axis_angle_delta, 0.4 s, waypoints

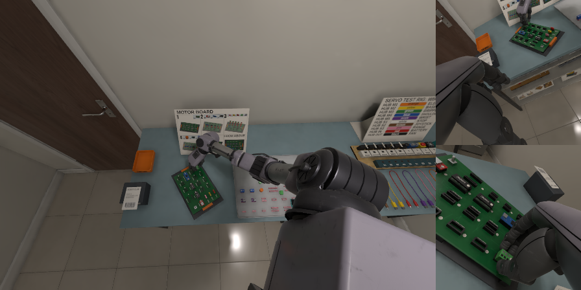R 454 -330 46, 3 4 -100, 46 88 4, 12, tips 15 33 124, 22 61 126, 5 60 126, -12 43 56, -28 40 51. L 346 280 370, -23 8 -97, -55 81 20, 96, tips 15 12 123, 26 -105 124, 5 -106 125, -16 -106 122, -40 -102 103. Base. Head -64 60. Camera 189 -60 936, 22 -45 -87, -90 -44 0

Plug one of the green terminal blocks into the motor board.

right position: -0.6 -0.2 1.8; rotation: 0.00 0.05 1.00 1.2; gripper: 2.7; thumb: 0.0 -0.8 0.0; index: 0.1 0.6 0.0; middle: 0.0 0.7 -0.1; ring: 0.0 -0.2 0.5; little: 0.1 -0.3 0.5
left position: 0.0 0.0 0.0; thumb: 0.0 0.0 0.0; middle: 0.0 0.0 0.0
base: 0.0 0.0 0.0
